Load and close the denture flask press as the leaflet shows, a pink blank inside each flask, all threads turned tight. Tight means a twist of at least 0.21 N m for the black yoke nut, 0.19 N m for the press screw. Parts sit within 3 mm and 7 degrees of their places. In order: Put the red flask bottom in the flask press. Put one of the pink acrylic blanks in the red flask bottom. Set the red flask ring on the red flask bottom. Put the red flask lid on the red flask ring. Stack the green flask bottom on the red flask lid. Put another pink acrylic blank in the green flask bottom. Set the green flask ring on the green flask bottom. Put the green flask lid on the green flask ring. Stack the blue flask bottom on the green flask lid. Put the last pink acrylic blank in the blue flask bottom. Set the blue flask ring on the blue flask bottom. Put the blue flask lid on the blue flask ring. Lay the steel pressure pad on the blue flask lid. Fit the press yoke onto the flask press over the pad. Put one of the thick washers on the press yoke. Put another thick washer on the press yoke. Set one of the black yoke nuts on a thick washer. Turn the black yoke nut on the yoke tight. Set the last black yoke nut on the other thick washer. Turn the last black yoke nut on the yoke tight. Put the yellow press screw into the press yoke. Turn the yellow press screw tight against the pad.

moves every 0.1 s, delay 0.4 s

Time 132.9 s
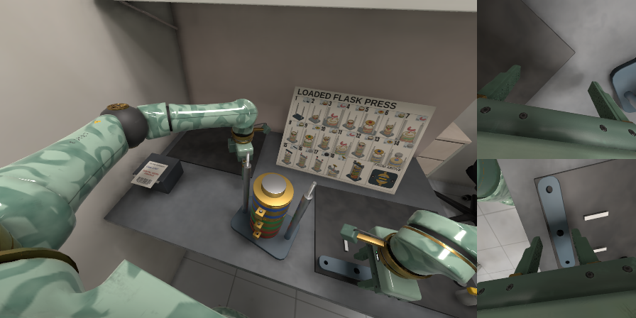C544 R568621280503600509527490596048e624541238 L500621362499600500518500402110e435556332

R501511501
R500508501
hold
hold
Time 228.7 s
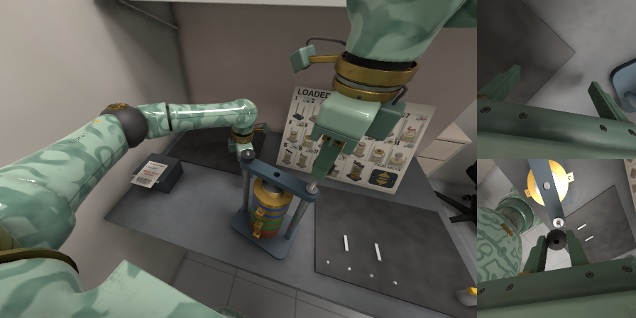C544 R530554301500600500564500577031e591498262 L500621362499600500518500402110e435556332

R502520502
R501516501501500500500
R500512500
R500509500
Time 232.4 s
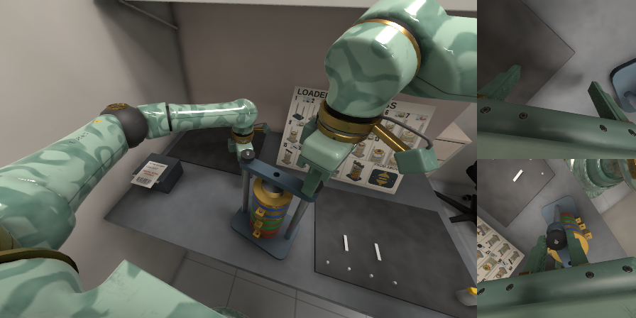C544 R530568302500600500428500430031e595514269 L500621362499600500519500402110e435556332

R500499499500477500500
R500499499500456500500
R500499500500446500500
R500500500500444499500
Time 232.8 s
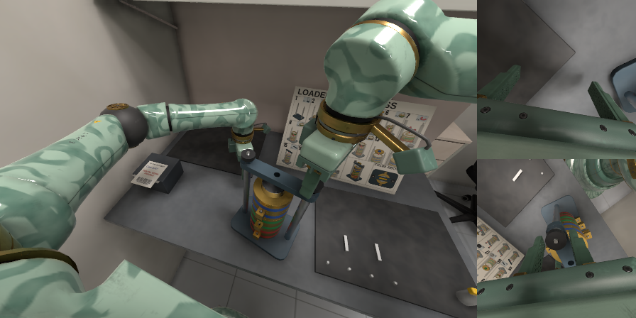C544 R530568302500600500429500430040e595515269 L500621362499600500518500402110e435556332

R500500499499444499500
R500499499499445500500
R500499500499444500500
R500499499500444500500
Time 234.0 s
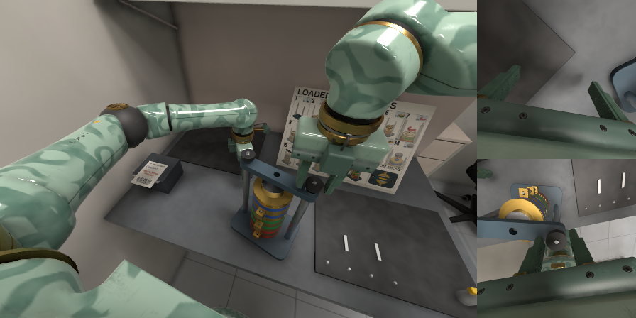C544 R530568302500600500600500491040e594507266 L500621362499600500519500402110e435556332

R500500499499444499500
R500500499499445499500
R500499500499445500500
R500499500500444500500
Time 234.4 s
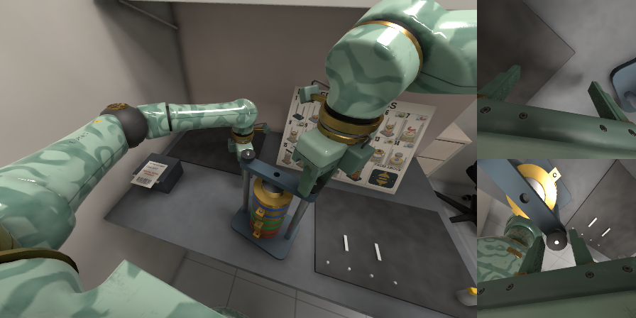C544 R530568302500600501574500567040e593506266 L500621362499600500518500402110e435556332

R500500499500444500500
R500500499499444500500
R500499499499444500500
R499499500499444500500
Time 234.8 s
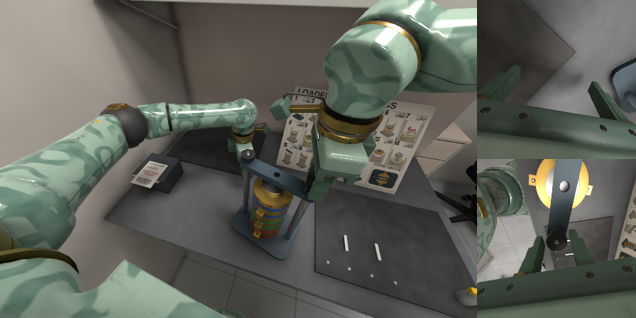C544 R530568302500600500502500600040e593505265 L500621362499600500518500402110e435556332

R500500500499445500500
R500500499500444500500
R500499499500444500500
R500499499500448500500
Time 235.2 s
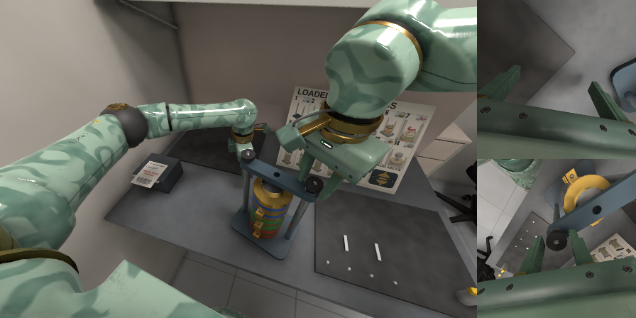C544 R530568302500600500428500569040e593504265 L500621362499600500519500402110e435556332

R500500500499467500500
R500500500500488499500
hold
R499499499500500500481
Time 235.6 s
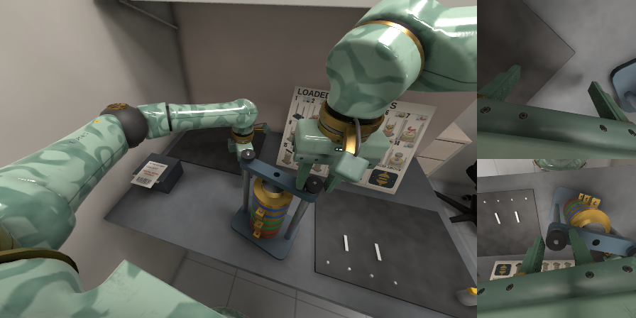C544 R530568302500600501400500494040e593503265 L500621362499600500519500402110e435556332

hold
hold
hold
R500500499500504500500
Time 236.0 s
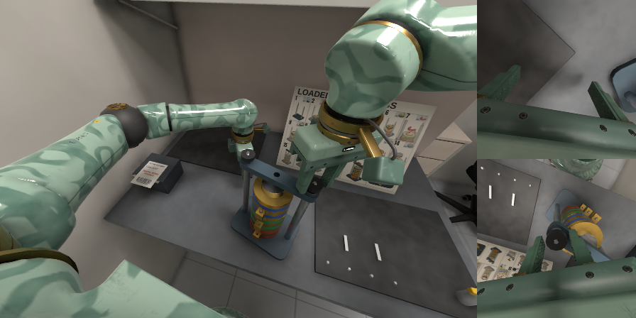C544 R530568302500600501403501475040e592503265 L500621362499600500519500402110e435556332

R500500499500523500500
R500500499500544500500
R499500499501554500500
R499500499501556500500
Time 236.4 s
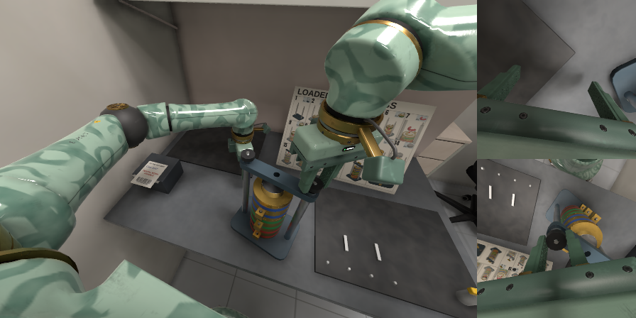C544 R530568302500600500403500477030e592503265 L500621362499600500519500402110e435556332

R499500499501556500500
R499500499501556501500
R499500499501556501500
R499500499501556501500
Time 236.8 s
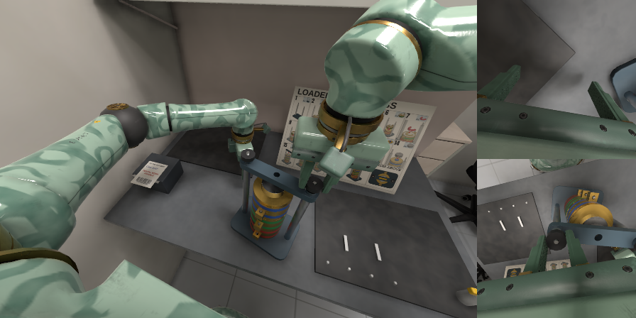C544 R530568302501600500411500546030e592504265 L500621362499600500519500402110e435556332

R499500499501556500500
R499500499501557500500
R499500499501557500500
R499499500501556500500
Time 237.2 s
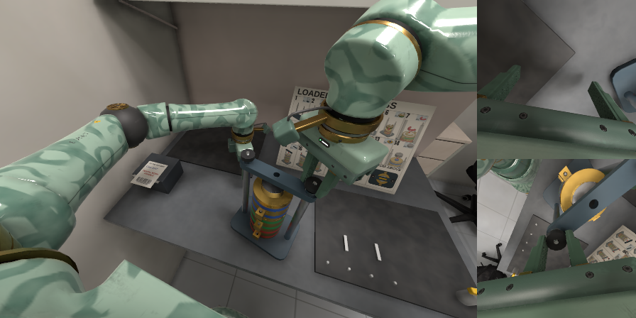C544 R530568302500600500474500597030e593505265 L500621362499600500519500402110e435556332

R499499500501556500500
R499499500502556500500
R499499500502556500500e500500500
R499499500501556500500
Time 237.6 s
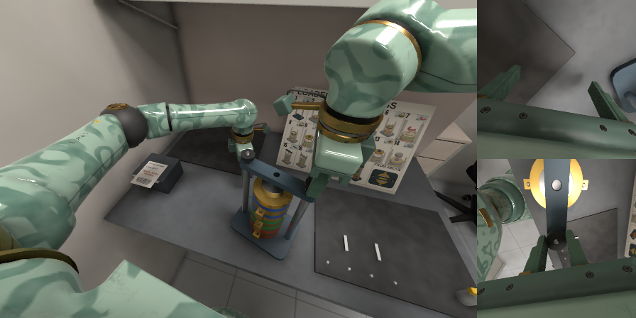C544 R530568302500600499554500584030e593506266 L500621362499600500518500402110e435556332

R499499500501557500500
R499499500501557500500
R499499500501556500500
R499499500500556500500
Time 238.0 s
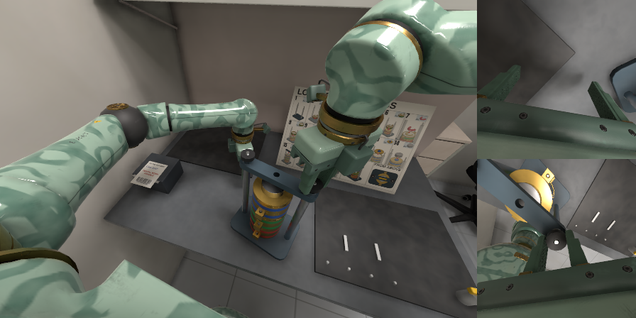C544 R530568302500600500598500518030e594507266 L500621362499600500519500402110e435556332

R499499500501556500500
R499499500501556500500
R499499500501556500500
R499499500501556501500
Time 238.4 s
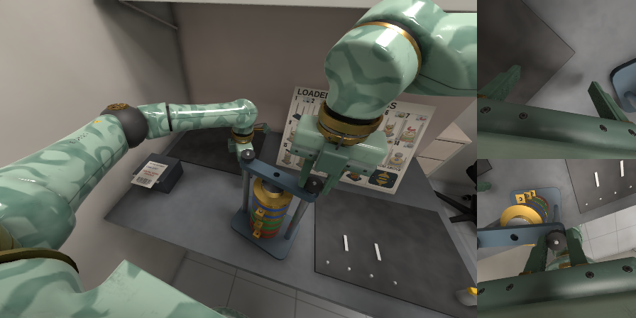C544 R530568302500600500579500439030e594509267 L500621362499600500519500402110e435556332

R499499500501557501500
R499499500501557500500
R499499500501556500500
R499499499501552500500
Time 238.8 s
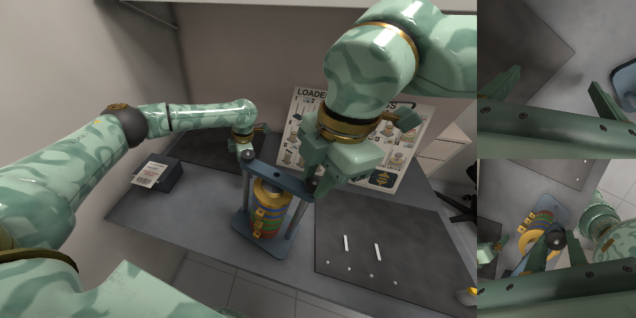C544 R530568302500600500509500400030e594511268 L500621362499600500518500402110e435556332

R499499499501533500500
hold
R499499499500502500500
hold
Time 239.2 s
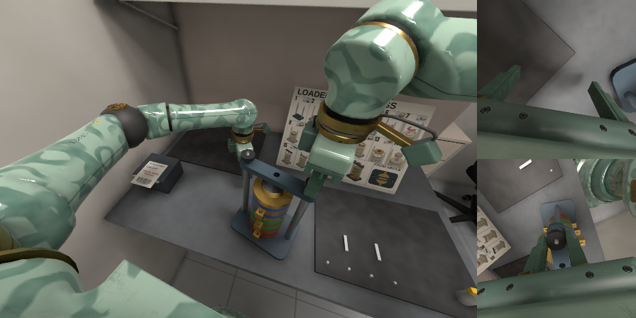C544 R530568302500600500434500425029e595514269 L500621362499600500518500402110e435556332

R499499499500500500511
hold
hold
hold
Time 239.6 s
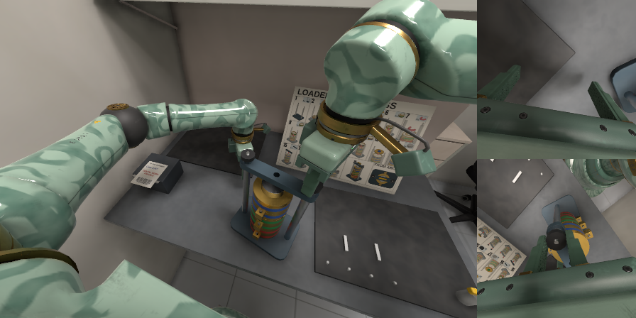C544 R530568302500600500426500433029e595514269 L500621362499600500519500402110e435556332

R501500500500496500500
R500500500500477500500
R500499499500457500500
R500499499500446500500
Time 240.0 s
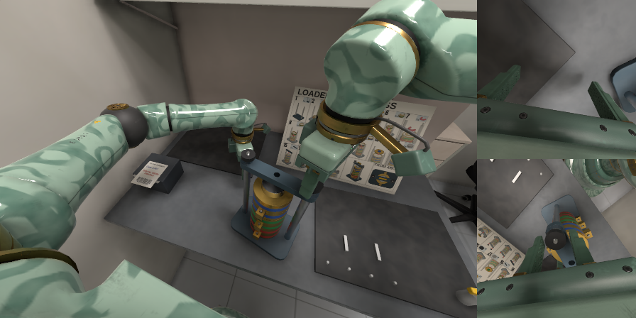C544 R530568302500600500426500433040e595514269 L500621362499600500519500402110e435556332

R500500499499444500500
R500500499499444499500
R500499500500445499500
R500499500500444500500
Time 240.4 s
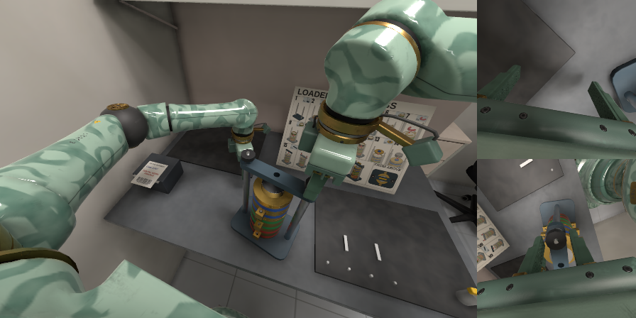C544 R530568302500600501470501404040e595513268 L500621362499600500518500402110e435556332

R500499499499444500500
R500500499499444500500
R499500499500444500500
R500499500500445500500
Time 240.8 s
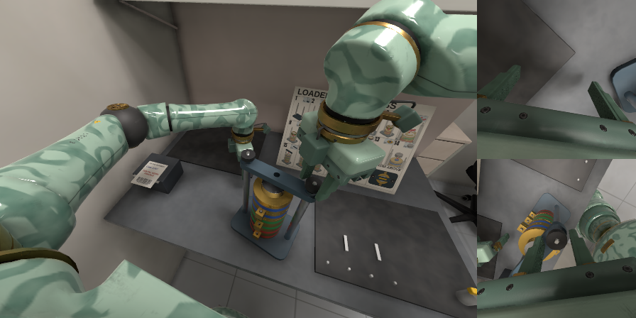C544 R530568302500600500550500413040e594510267 L500621362499600500518500402110e435556332

R500499500500445500500
R500500499499444500500
R500500499499444500500
R500499500500444500500
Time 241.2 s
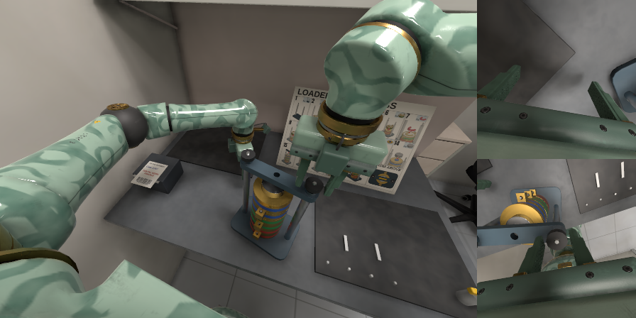C544 R530568302500600501597500478040e594508267 L500621362499600500519500402110e435556332

R500499500500444500500
R500499499500445500500
R500500499499445500500
R500500499499444499500
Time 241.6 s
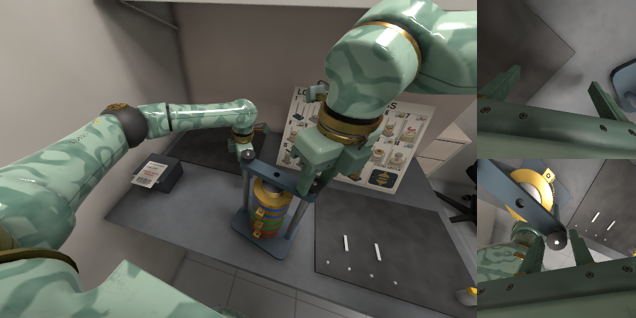C544 R530568302500600500582500557040e594506266 L500621362499600500518500402110e435556332

R500499500500444500500
R499499500500444500500
R500500499499444500500
R500500499499444500500
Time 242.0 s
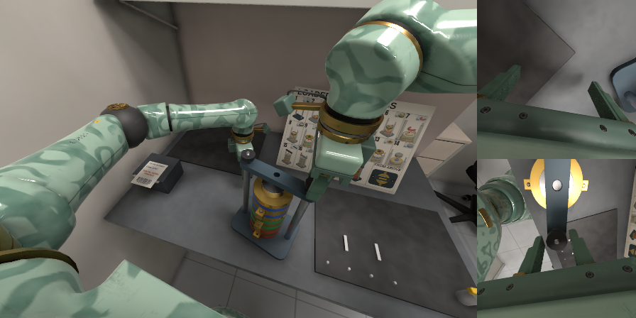C544 R530568302500600500515500599040e593505266 L500621362499600500519500402110e435556332

R500499500500444500500
R500499500500444500500
R500500499499445499500
R500500499499445499500
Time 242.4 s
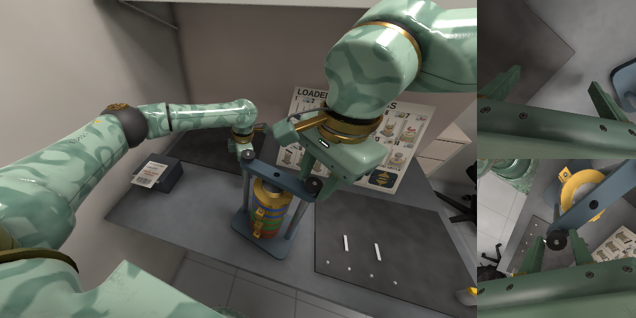C544 R530568302500600500438500578040e593504265 L500621362499600500519500402110e435556332

R499499499500448500500
R500499499500467500500
R500500499500488500500
R500500500
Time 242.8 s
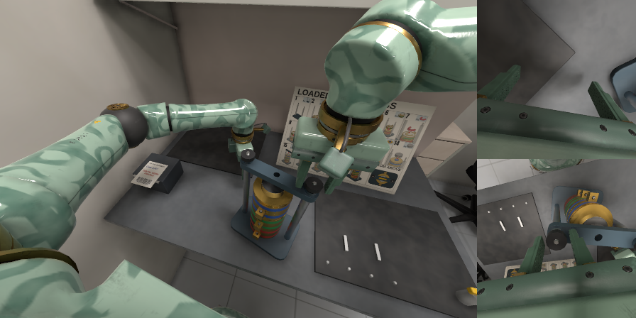C544 R530568302501600500400500508040e592503265 L500621362499600500519500402110e435556332

R500500500500500500480
hold
hold
hold
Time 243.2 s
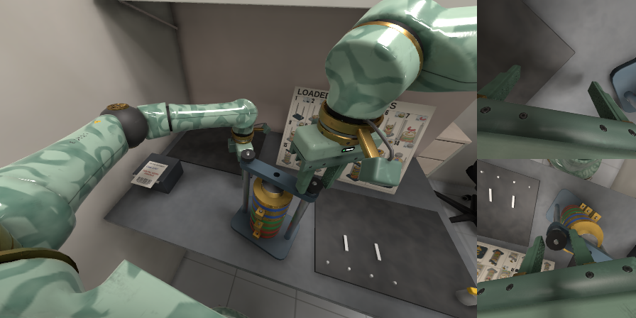C544 R530568302500600501402500478040e592503265 L500621362499600500519500402110e435556332

R500499499500504500500
R500499499500523500500
R500499499500544500500
R499499499500554500500
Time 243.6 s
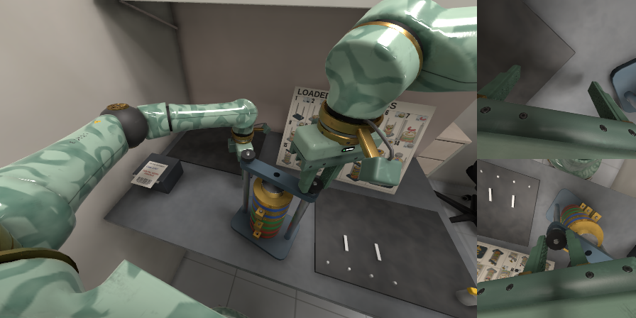C544 R530568302500600501402500478030e592503265 L500621362499600500519500402110e435556332

R499499499501555500500
R499499499501555500500
R499499499501556500500
R499499499501556500500
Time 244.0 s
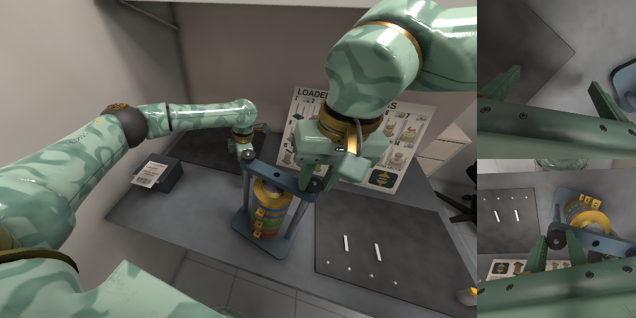C544 R530568302500600500405500531030e592504265 L500621362499600500518500402110e435556332

R499499499501556500500
R499499499501556501500
R499499499501555501500
R499499499501555500500
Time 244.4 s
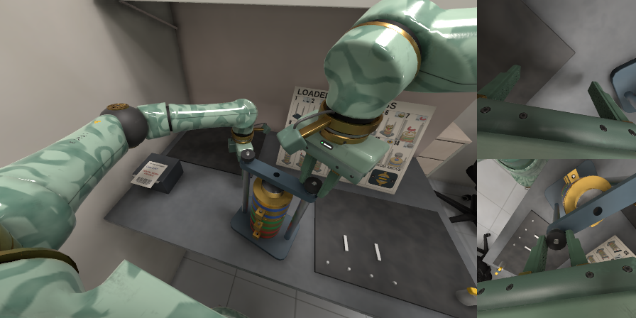C544 R530568302501600500458500591030e593504265 L500621362499600500519500402110e435556332

R499499500501556500500
R499499500501556500500e500500500
R499499500502556500500
R499499500502556500500
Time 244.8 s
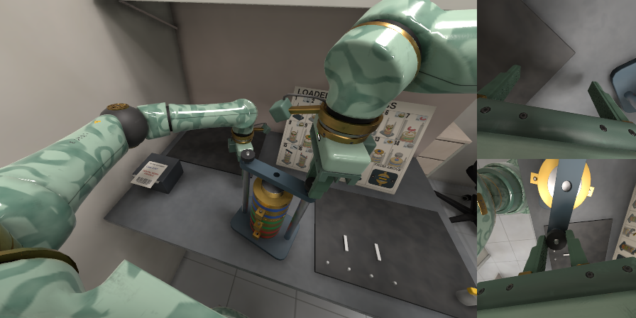C544 R530568302500600500537500593030e593506266 L500621362499600500519500402110e435556332

R499499500501556500500
R499499500501556500500
R499499500501556500500
R499499500501556500500
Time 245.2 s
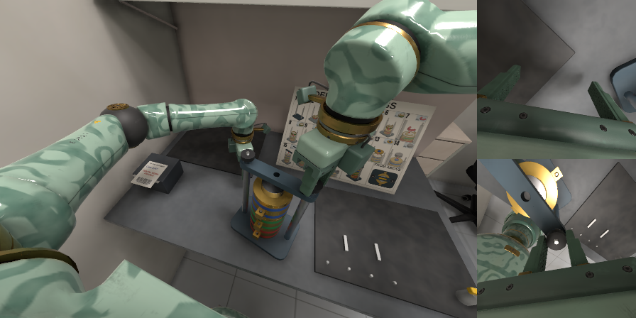C544 R530568302500600500593500536030e593506266 L500621362499600500518500402110e435556332

R499499500501556500500
R499499500501556500500
R499499500501556500500
R499498500501556500500
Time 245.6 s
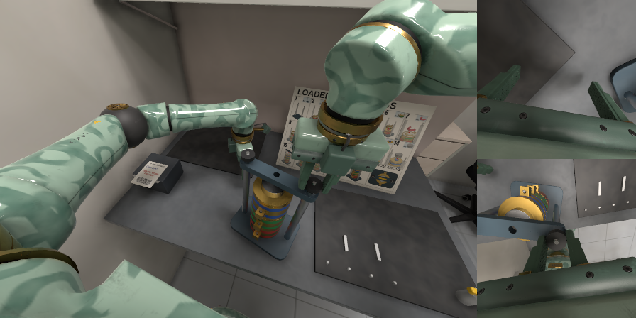C544 R530568302500600500590500456030e594508267 L500621362499600500518500402110e435556332

R499498500501555500500
R499498500501555500500
R499498500501556501500
R499498500501556501500
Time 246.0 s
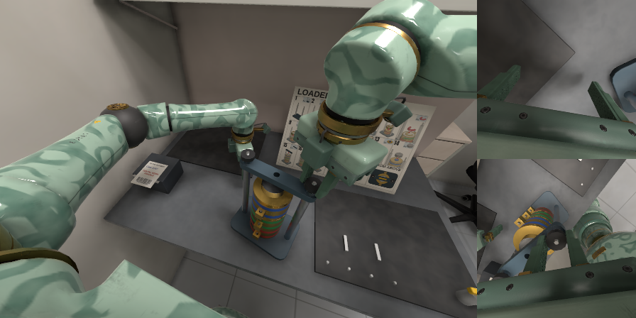C544 R530568302500600500529500404030e594510267 L500621362499600500519500402110e435556332

R499498500501552500500
R499498499501533500500
hold
R499498499501502500500
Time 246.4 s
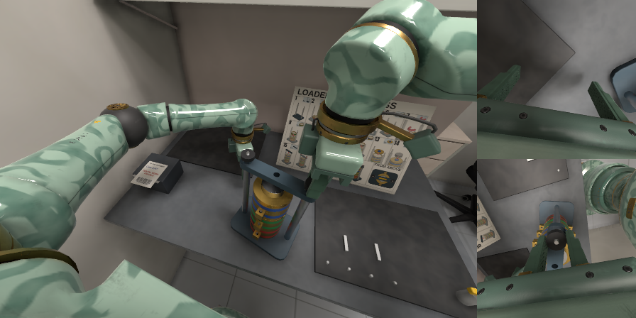C544 R530568302500600500449500414030e595513268 L500621362499600500519500402110e435556332

hold
hold
R499498500500500500510
hold
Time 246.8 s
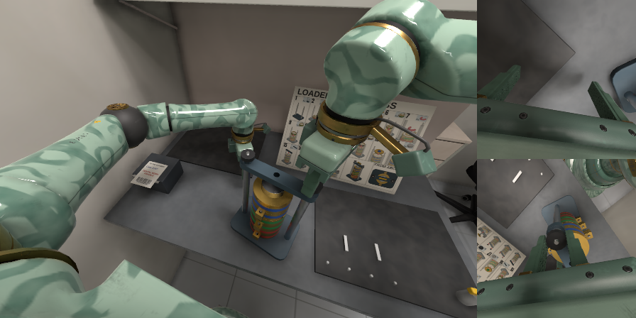C544 R530568302500600500426500432030e595514269 L500621362499600500519500402110e435556332

hold
R500500499
R501500499500496500500
R500500499500477500500
R500500499500457500500
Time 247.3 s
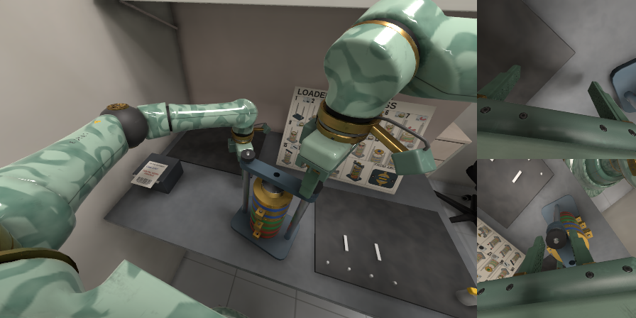C544 R530568302500600500426500432040e595514269 L500621362499600500519500402110e435556332

R500500499500446500500
R500499500499444500500
R500499500499444499500
R499500500500445500500
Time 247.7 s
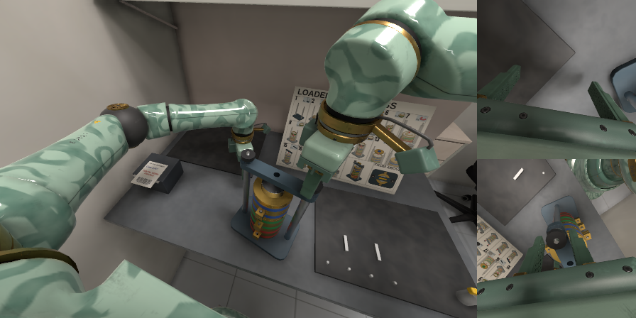C544 R530568302500600500443500418040e595513268 L500621362499600500519500402110e435556332

R500500499500445500500
R501499499500444500500
R500499499500444500500
R500500499499444500500
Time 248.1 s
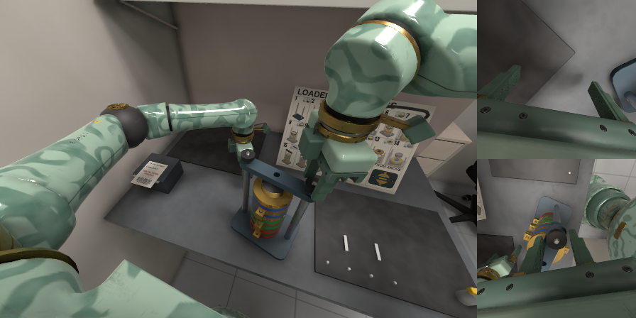C544 R530568302500600500522500402040e594510267 L500621362499600500519500402110e435556332

R500500500499444499500
R500499500500444500500
R499499499500444500500
R500499499500445500500
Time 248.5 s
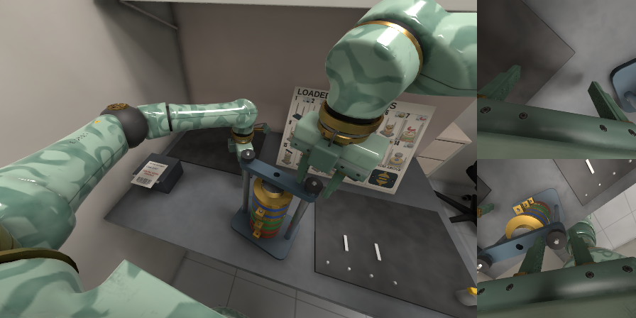C544 R530568302500600500586500449040e594508267 L500621362499600500519500402110e435556332

R500499500499444500500
R500500500499444500500
R500500499500445500500
R500499499500445500500
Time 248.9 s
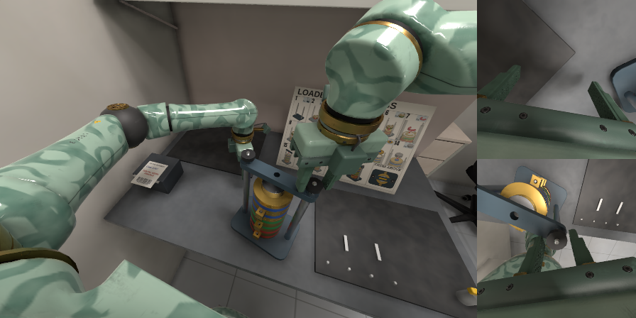C544 R530568302500600500596500529040e593506266 L500621362499600500519500402110e435556332

R500499499500444500500
R500500500499444500500
R500500500499444500500
R500499499500444500500
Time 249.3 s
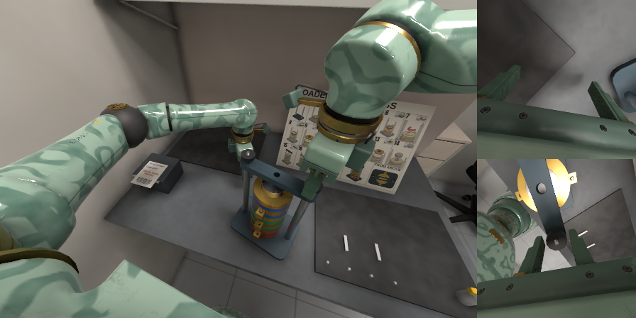C544 R530568302500600500545500590040e593505265 L500621362499600500519500402110e435556332

R500499499500444500500
R500499499500444499500
R499500500499444499500
R499500500499444500500
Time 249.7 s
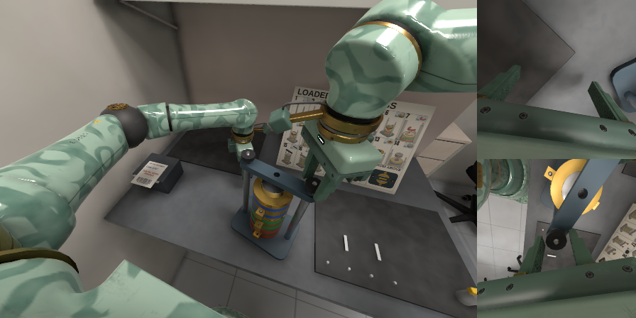C544 R530568302500600500464500593040e593504265 L500621362499600500519500402110e435556332

R500500499499445500500
R500499499500448500500
R500499499500467500500
R500500499500488500500
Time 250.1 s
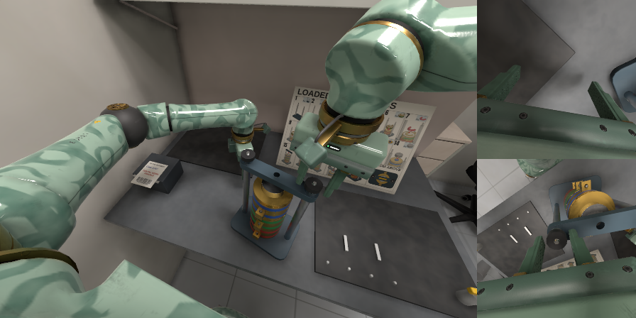C544 R530568302500600500407500537040e592503265 L500621362499600500519500402110e435556332

hold
R500500500500500500481
hold
hold
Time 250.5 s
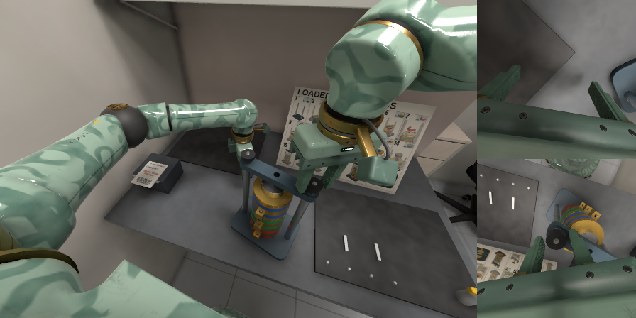C544 R530568302500600501402500478040e593503265 L500621362499600500519500402110e435556332

hold
R500499499500504500500
R500499499500523500500
R499499499500543500500
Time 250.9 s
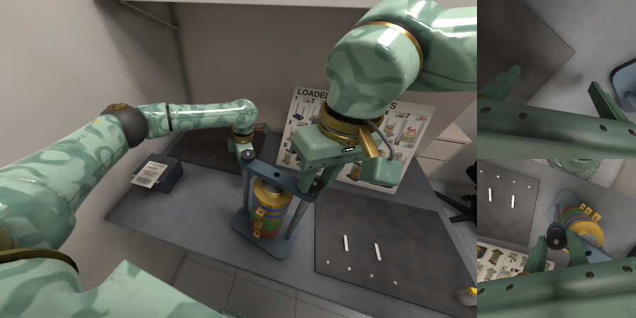C544 R530568302500600501402500478031e592503265 L500621362499600500519500402110e435556332

R499499499500553500500
R499499499501556500500
R499499499501556500500
R500499499501556500500
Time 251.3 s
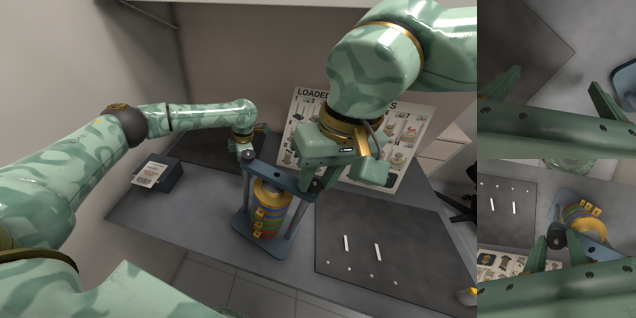C544 R530568302500600500401500510031e593503265 L500621362499600500518500402110e435556332

R499499499501556500500
R499499499501556500500
R499499500501555501500
R499499500501556501500
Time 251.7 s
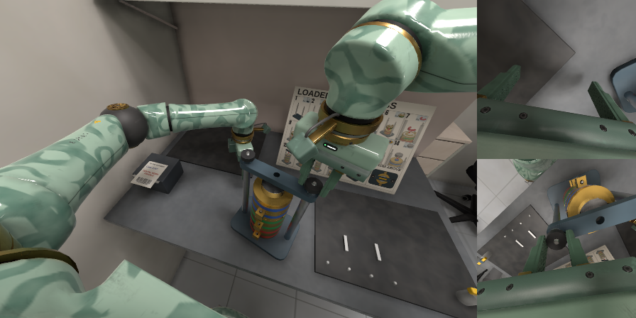C544 R530568302500600500440500580031e593504265 L500621362499600500519500402110e435556332

R499499499501556500500
R500499499501556500500e500499499
R499499499502556500500
R499499499502556499500
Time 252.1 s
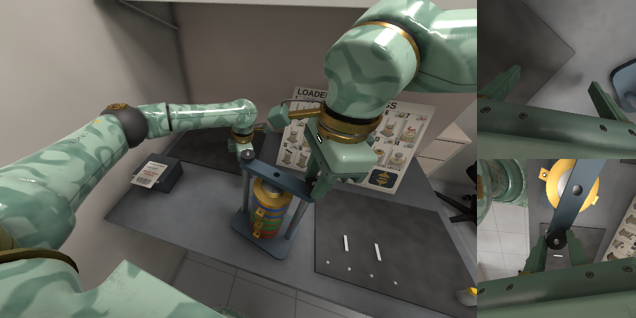C544 R530568302500600500517500599031e593505266 L500621362499600500519500402110e435556332

R499499499501555500500
R499499499501555500500
R499499499501556500500
R499499499501556500500
